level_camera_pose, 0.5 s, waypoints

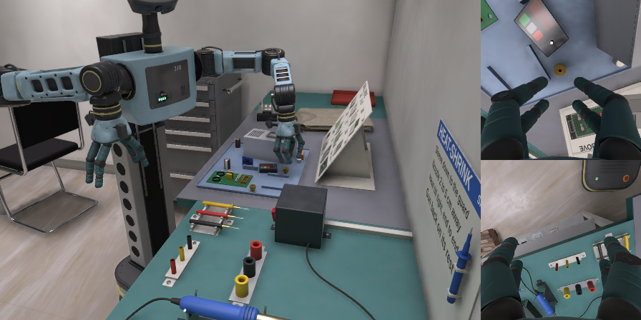R -303 383 790, 0 100 0, 60 0 80, 112, tips 19 -66 131, 19 66 131, -19 66 131, -19 -66 131. L 163 529 1167, 10 99 -9, 67 0 74, 34, tips 18 25 131, 19 -25 131, -19 -25 131, -19 25 131. Base. Camera 602, -1 42 91, 100 2 0
R424596448500600500560500580112t500500500i500500500m500500500r500500500 L541632542510599491567500574034t500500500i500500500m500500500r500500500 B500500500

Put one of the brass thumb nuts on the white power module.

L540632541508599489582500557026t500495499i500506499m500506499r500495499
